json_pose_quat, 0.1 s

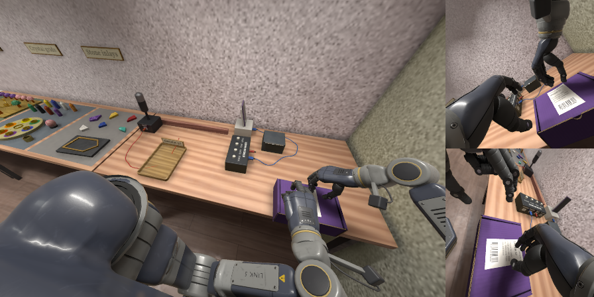R 514 -121 139, -1 0 -100, 25 97 0, 26, tips 15 24 124, 21 65 126, 4 65 126, -13 65 122, -28 90 109. L 401 -48 185, 55 17 -82, -78 -24 -57, 70, tips 14 -4 125, 24 -89 126, 6 -89 126, -10 -40 66, -22 -39 59. Base. Head 30 44. Camera 104 39 628, 62 36 -70, 50 -87 0
{"right": {"position": [0.514, -0.121, 0.139], "rotation": [0.003, -0.124, -0.992, -0.002], "gripper": 0.026, "thumb": [0.015, 0.024, 0.124], "index": [0.021, 0.065, 0.126], "middle": [0.004, 0.065, 0.126], "ring": [-0.013, 0.065, 0.122], "little": [-0.028, 0.090, 0.109]}, "left": {"position": [0.401, -0.048, 0.185], "rotation": [0.242, -0.767, 0.567, -0.180], "gripper": 0.070, "thumb": [0.014, -0.004, 0.125], "index": [0.024, -0.089, 0.126], "middle": [0.006, -0.089, 0.126], "ring": [-0.010, -0.040, 0.066], "little": [-0.022, -0.039, 0.059]}, "base": [0.000, 0.000, 0.000], "head": [0.524, 0.772]}

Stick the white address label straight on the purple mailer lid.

{"right": {"position": [0.514, -0.114, 0.128], "gripper": 0.018, "thumb": [0.015, 0.028, 0.124], "index": [0.021, 0.059, 0.126], "middle": [0.004, 0.059, 0.126], "ring": [-0.013, 0.059, 0.122], "little": [-0.028, 0.091, 0.109]}, "left": {"position": [0.400, -0.048, 0.185]}}
